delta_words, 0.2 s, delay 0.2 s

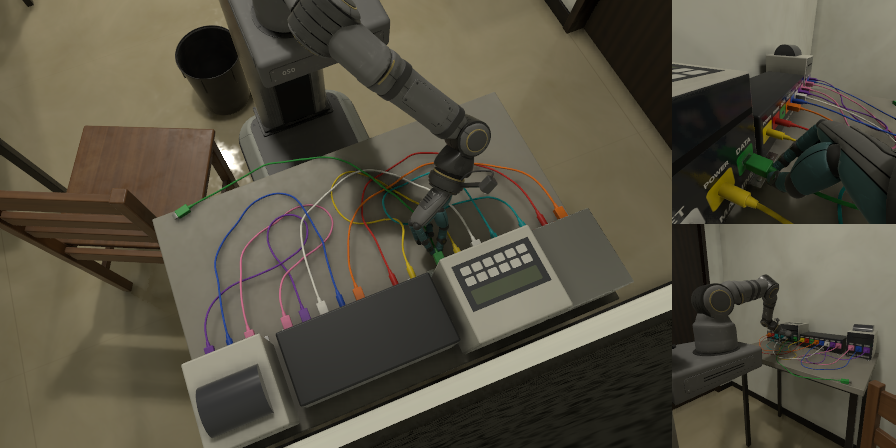R 138 922 290, 24 74 -62, -93 0 -36, 0, tips 13 30 104, 14 44 106, 5 37 55. Base. Camera 974, -5 94 35, 100 5 0

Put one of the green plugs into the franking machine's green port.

R right 2 up 1 near 4 cw 1 open 1t501511496i502488495m500501497 B500500500
